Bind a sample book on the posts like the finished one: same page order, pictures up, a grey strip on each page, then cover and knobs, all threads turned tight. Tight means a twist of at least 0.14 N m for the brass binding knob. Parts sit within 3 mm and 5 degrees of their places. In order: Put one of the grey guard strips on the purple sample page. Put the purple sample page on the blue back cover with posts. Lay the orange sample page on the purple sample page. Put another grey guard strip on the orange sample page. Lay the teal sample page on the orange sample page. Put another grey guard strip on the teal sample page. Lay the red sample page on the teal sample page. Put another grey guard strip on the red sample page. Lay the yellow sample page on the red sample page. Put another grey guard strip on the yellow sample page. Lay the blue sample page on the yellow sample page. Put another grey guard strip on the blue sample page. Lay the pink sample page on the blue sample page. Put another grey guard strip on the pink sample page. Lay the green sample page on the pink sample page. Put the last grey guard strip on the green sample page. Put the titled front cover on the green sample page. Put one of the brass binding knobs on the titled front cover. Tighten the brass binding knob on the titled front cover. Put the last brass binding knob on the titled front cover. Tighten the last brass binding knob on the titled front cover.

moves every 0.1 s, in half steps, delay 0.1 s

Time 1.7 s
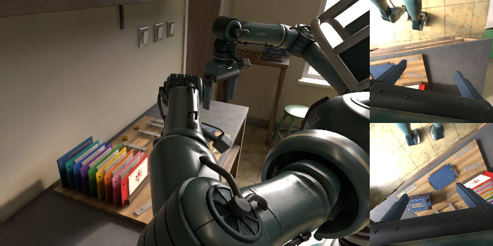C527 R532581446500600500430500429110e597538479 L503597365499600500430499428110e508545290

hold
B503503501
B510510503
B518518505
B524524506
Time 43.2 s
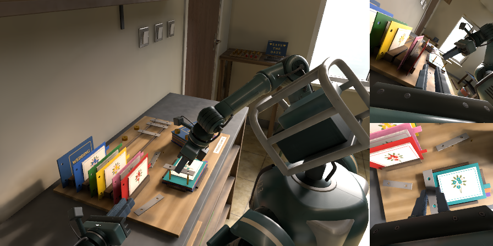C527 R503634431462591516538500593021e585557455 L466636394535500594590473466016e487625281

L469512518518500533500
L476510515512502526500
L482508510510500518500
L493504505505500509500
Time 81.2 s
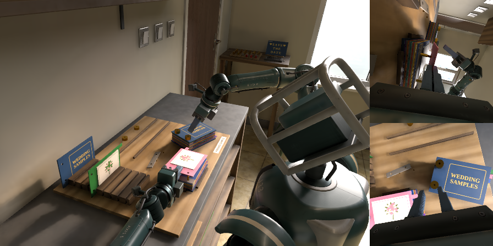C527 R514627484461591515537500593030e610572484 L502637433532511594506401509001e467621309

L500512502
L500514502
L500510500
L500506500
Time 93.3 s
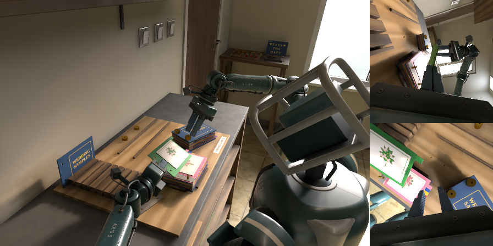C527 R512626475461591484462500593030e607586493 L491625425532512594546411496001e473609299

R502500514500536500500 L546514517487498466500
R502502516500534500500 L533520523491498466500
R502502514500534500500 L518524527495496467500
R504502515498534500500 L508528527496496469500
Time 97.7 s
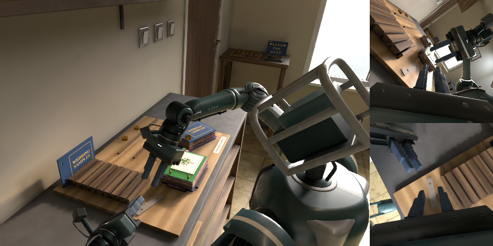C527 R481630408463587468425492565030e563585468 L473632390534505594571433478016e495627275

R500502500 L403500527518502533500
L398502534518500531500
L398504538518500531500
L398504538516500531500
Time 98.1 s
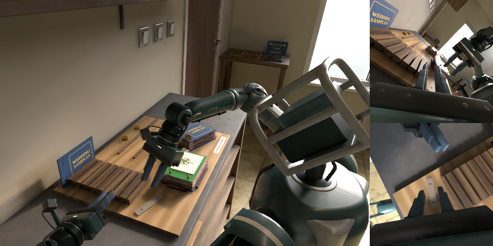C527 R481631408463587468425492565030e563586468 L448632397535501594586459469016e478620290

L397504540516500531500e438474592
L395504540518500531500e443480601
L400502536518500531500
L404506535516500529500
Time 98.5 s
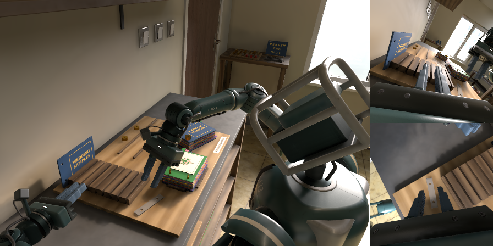C527 R481631408463587468425492565030e563586468 L429633404536498593592481464016e468616306

L421504529513498524500
L444504522508498517500
L468502510505498509500
hold
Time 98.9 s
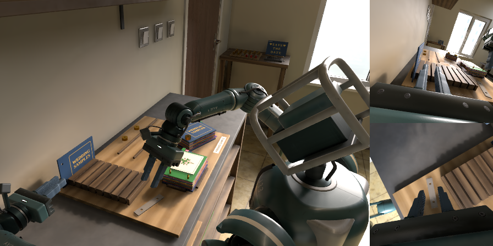C527 R481631408463587468425492565030e563586468 L414633410537497593593499463016e461620327

hold
L500500500
hold
B499501499
R500500502500498500500 L500500498 B498503497
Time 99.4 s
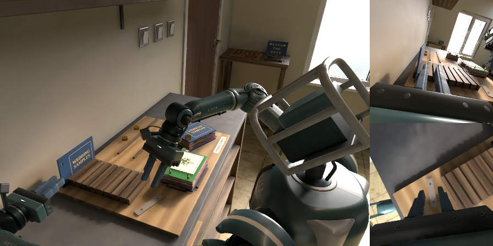C527 R481631408463587468425492565030e563586468 L414633410536496593593500464016e461620329

L501500496500498500500 B497506494
R501500504500496500500 L501500496500496500500 B497508491
R503500507500496500500 L503500494500496500500 B496510489
R503500507500496500500 L503500494500496500500 B495512488
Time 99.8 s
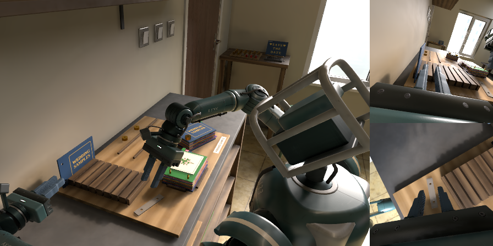C527 R481631408463587468425492565030e564586467 L414633410536496593593500464016e460620327

R501498504500494500500 L501500494500494500500 B494513487
R501498506500494500500 L501500494500494500500 B494513487
R501500508500494500500 L503500494500494500500 B494513487
R501500508500494500500 L503500494500494500500 B495513487
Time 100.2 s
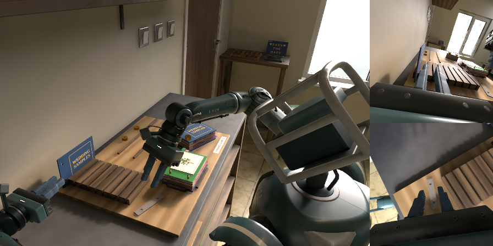C527 R481630408463587468425492565030e566587463 L414633410536496593593500464016e457619322

R501500506500496500500 L501500494500496500500 B496511488
R501500506500496500500 L501500496500496500500 B496509490
R503500505 L502500498 B496507492
L503500496 B497506494
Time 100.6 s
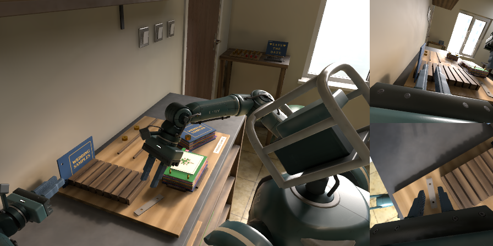C527 R481631408463587468425492565030e568589459 L414633410536496593593500464016e454619316

L500500498
hold
hold
hold
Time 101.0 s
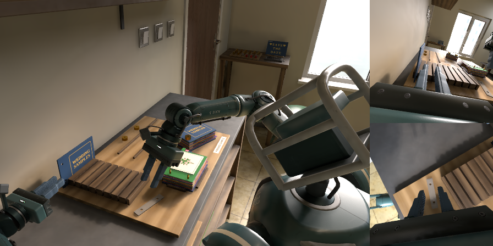C527 R481630408463587468425492566030e568589459 L414633409537496593593500463016e453619316

hold
R502496500501500496500 L490504511
R502498502501500492500 L479508523
R503530505500500488500 L476508529
R503564505500500486500 L476508525
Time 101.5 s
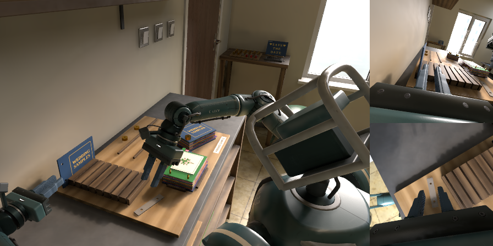C527 R481630408465588468425494566030e567588458 L411634412537496593593500463016e452620321

R504564503499500490500 L484506516
R502544500501500496500 L495502505500500500500
R502522500 L500498500
hold
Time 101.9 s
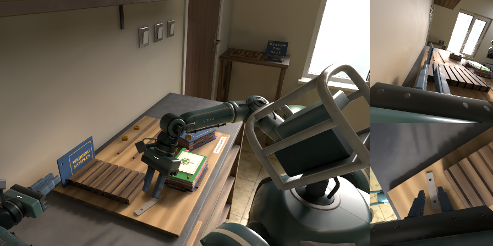C527 R482643409472591468425500566030e564594458 L408635415537496593593500463016e452622328

hold
hold
R498510498 L498508512500498502500
R496522497 L497516524
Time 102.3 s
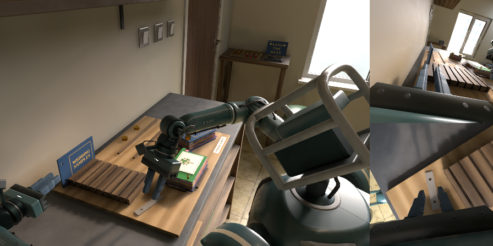C527 R482643409472591468425500566030e565594458 L408635415537496593593500463016e452622328

R498532498 L503516535500498502500
R498532498 L508510540
R500524498500502500500 L511504538
R500518500 L510502530
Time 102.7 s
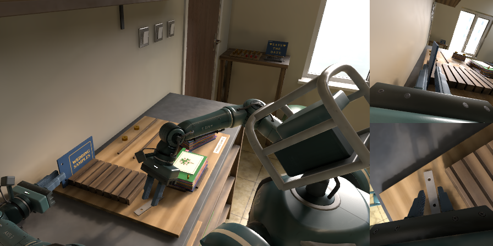C527 R481650408472591468425500566030e563597459 L409638424536497593593501464016e452624334

R500510500 L506500517
R500504500
hold
R500504500500500500470 L500500498500500500484
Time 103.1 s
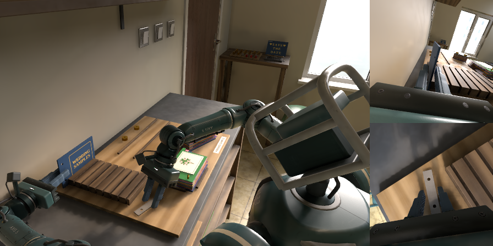C527 R481651408472591468425500566030e563597459 L410638426536497593593501464016e452624336

hold
hold
hold
hold
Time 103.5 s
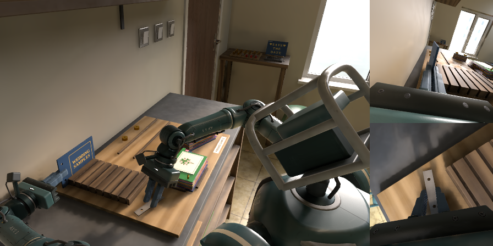C527 R482651408472590468425500566021e563597459 L410638426536497593593501464003e452624335

hold
R498486502
R500466502500502498500
R502454502500514500500
R501456504500526500500
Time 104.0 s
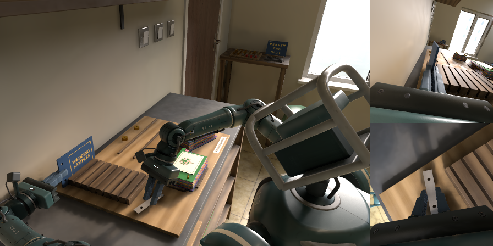C527 R481646408472591469427500568021e564594458 L410638426536497593593501464003e452624335

R503470508500532500500
R503488508500534500500
R503498508500536500500e515466492
R505498509500536500500e514464488
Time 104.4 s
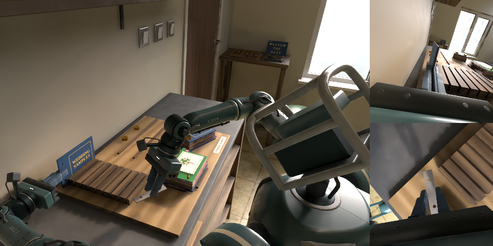C527 R482641410464591477445500584021e568586457 L410638426536497593593501464003e452624335

R505496511500536500500e512466488
R505496511500536500500e510468485
R505498509500536498500e508470483
R505498509500536498500e507472481
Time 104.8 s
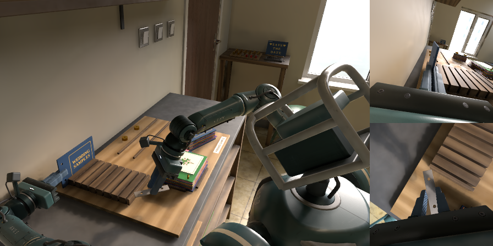C527 R483640412460591486467500594021e570581455 L410638426536497593593501464003e452624335

R507498511500536500500e509470479
R508496513500536500500e511468479
R517490521500536500500
R528486530500536500500
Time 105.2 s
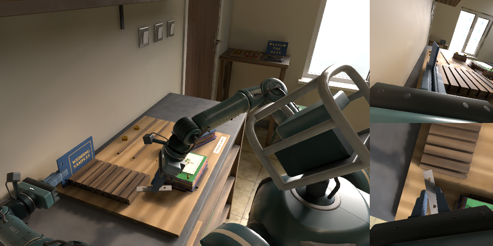C527 R485639414458591499497500600021e573572450 L410638426536497593593501464003e452624335

R542478542500536500500
R553472552500536498500
R562468559500534498500
R563472557500532498500
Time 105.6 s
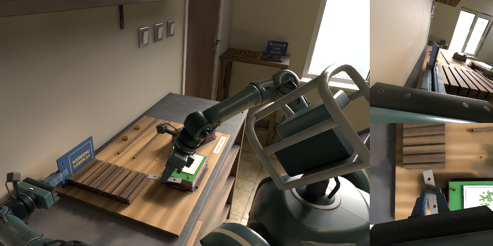C527 R495634424459591510524500597021e584565451 L410638426536497593593501464003e452624335

R543492540500522500500
R521514521500510500500
hold
hold
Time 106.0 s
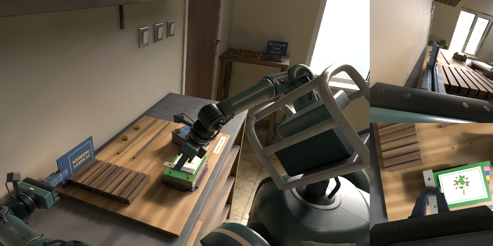C527 R503633431461591516537500593021e590564453 L410638426536497593593501464003e452624335

hold
R500502500
R500504500
R498510498
R498518498
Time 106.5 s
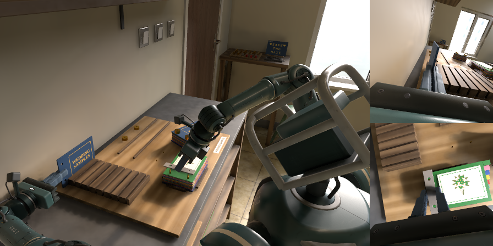C527 R503633432461591516537500593021e590564453 L410638426536497593593501464003e452624335

R498520498500498498500
R500520500
R500516500
R500512500
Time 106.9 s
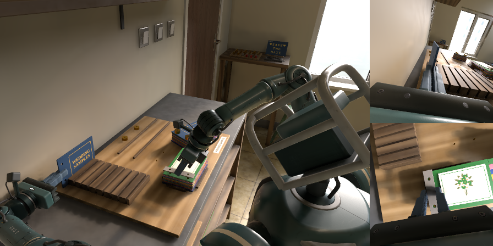C527 R503638431462591516536499593021e588565453 L410638426536497593593501464003e452624335

hold
hold
hold
R500506500e501496494
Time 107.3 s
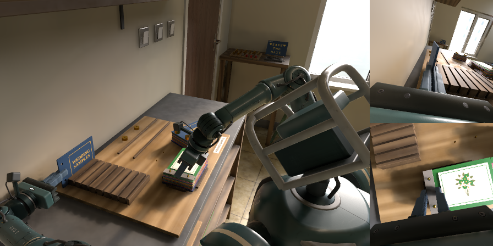C527 R503639431462591516537499593021e588565453 L410638426536497593593501464003e452624335

R500510500
R500508500
R500504500500500500510 L498498502
R500502500500500500505 L498482502
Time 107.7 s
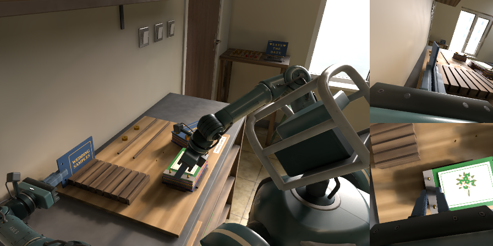C527 R503640431461591516537500593025e588565452 L410638426536497593593501464003e452624335

L500458500
L506424499500498500500e497454477
R500498500 L516408498497500493500
R500482500 L543432494490500482500
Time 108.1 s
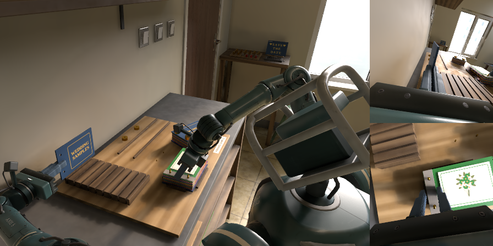C527 R503640431461591516537499593026e588565452 L411627426535497594594500465003e452619333

R495464505500498500507 L570470492486498472500
R481460534505488497500 L582494490484498467500
R463468563511478495500 L584504490482498467500
R452484584513472494500 L586508492482498467500
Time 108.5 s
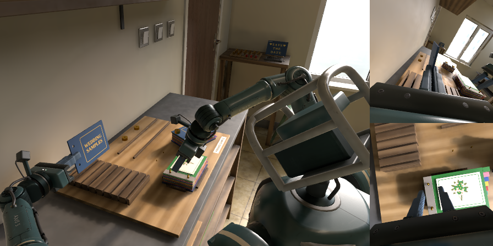C527 R500633436462591515531497595033e589566453 L425620424533500594592477468003e454611317

R449492588513468494500 L586508490482500467500
R447496589513466494500e469538522 L584506490482500467500e515492454
R447498589515466494500 L582506490482498467500
R449498588515466492500 L585506488483498465500
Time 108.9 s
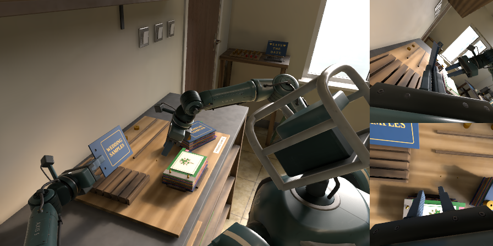C527 R488632458463592515504485599033e582576460 L446622422531504595582448476003e458610302

R452498582515466492500 L584508490483500465500
R458496569515468494500 L582508490484500467500e512510471
R466496556515468494500 L582508490482498467500e510518475
R476498541515466494500 L582506490482498467500
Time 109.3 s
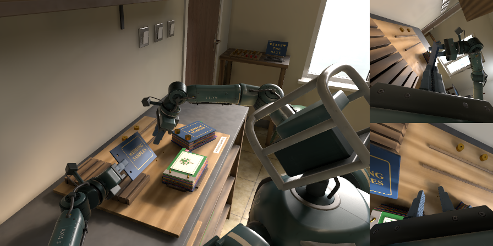C527 R480631472465592515481477596033e574583460 L462624421531508595568429483003e460611296

R482498530515466494500 L582506490482498467500
R487500522515468494500 L582506490482498467500
R490498517515468494500 L582508490482498467500e505500493
R492498517515466494500 L581508495485498465500
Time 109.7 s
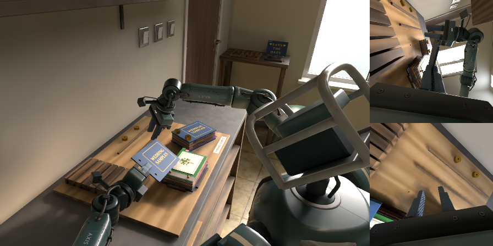C527 R476631478466592516457469585033e569587459 L480625419532512594548412495003e462612292

R490498517513468492500 L576508503487498466500
R492500515511472493500 L563510515488500468500
R492502513511474495500 L548512529494498471500
R492500515511476495500 L539514538498498471500
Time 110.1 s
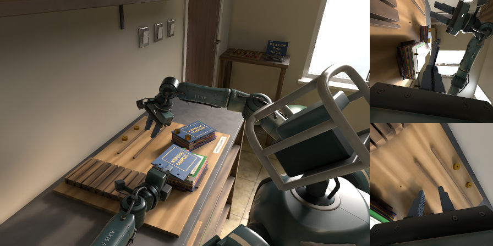C527 R474631482466593517437465569033e565590457 L495627421533512593525403504003e460611296

R492500511511476493500 L530516543500498474500
R492500511511476493500 L523516548501498476500e477550565
R494498511509478495500 L517518539503498482500e487546551
R495498509507482497500 L509526521501498490500e494544525
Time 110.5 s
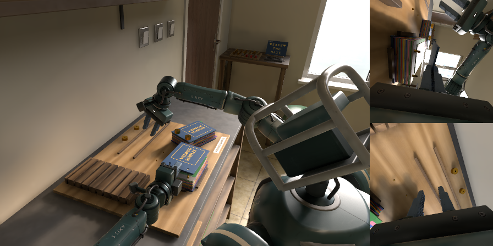C527 R472631485467593518423463552033e561593454 L502631432534505594506400504003e454623311

R497498506504490499500 L503522507
hold
L500504500500500500500
hold
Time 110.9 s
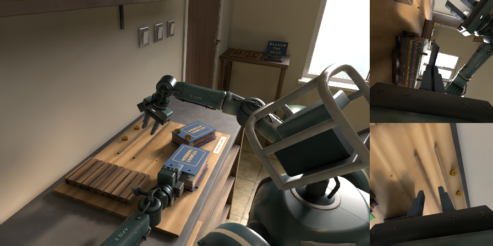C527 R472631486467593518421462548033e561593454 L502635432533505594504400504003e454627312

hold
L500498500
hold
R502500500 B500500501
R504500503 L502500502 B500499502
R503500505 L504500503500502500500 B500499503
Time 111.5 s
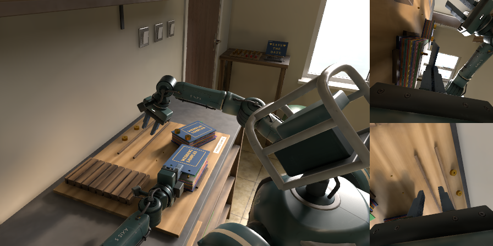C527 R472631485467593518421462548033e561593454 L502635432533505594504400504003e454627312

R505500505500502500500 L503500505 B500499504
R507500505 L504500503500502500500 B500498505
R509500507500502500500 L504500503 B500498506
R511500510500504500500 L505500505500504500500 B500498507
